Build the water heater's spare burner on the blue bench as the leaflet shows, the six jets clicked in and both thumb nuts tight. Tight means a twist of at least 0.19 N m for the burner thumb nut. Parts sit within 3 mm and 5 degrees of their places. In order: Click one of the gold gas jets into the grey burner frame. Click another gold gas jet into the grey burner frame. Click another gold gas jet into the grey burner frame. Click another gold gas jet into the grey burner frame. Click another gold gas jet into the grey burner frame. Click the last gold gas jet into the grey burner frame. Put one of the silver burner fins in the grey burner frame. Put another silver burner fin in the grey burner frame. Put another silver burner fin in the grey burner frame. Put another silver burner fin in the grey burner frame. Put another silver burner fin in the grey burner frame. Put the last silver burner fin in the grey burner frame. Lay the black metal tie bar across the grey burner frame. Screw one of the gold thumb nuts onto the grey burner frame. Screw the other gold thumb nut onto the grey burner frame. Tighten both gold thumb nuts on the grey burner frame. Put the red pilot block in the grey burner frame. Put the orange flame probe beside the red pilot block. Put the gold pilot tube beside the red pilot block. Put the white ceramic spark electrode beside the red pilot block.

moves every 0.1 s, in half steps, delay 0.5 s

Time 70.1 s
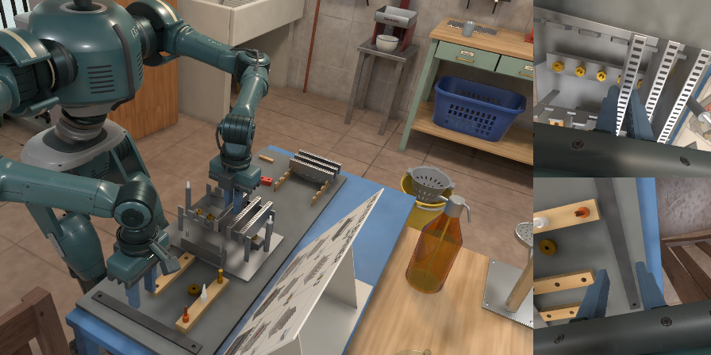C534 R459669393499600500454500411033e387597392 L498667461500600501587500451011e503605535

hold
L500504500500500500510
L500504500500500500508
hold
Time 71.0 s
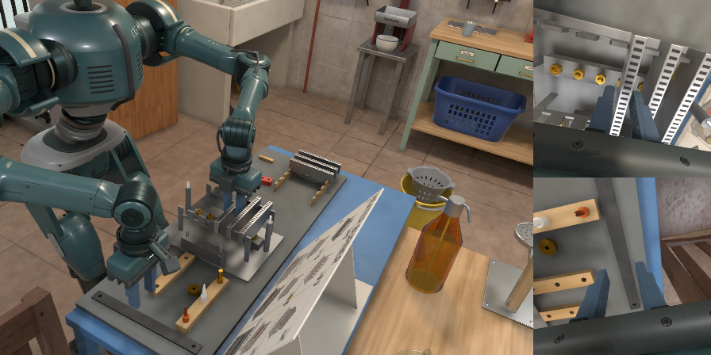C534 R459669393499600500454500411033e387597392 L499668461500600501587500452019e503606535

L531462537500534500500
L540480551502536500500
L547496560502538500500
L550506566500538500500
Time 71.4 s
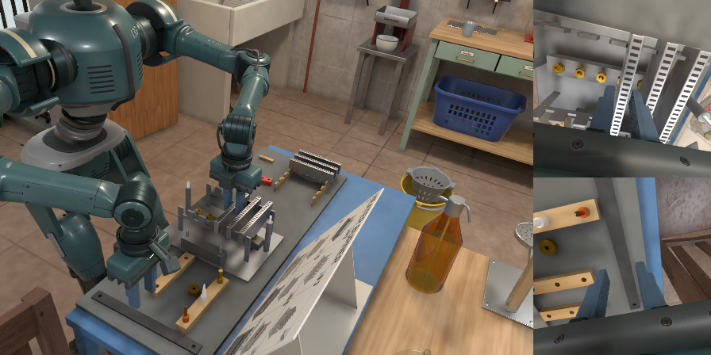C534 R459669393499600500454500411033e387597392 L499663461500600501585500448019e504603536

L552508568500538502500
L554508568500538502500
L552508566500538500500
L552510568500538500500
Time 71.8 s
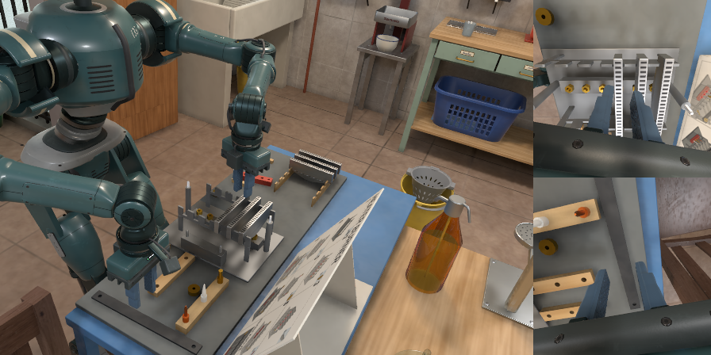C534 R459669393499600500454500411033e387597392 L507657472501600501566500425022e508600546

L552510570502538500500
L554508570502538500500
L552508568500538500500
L552508566500538500500
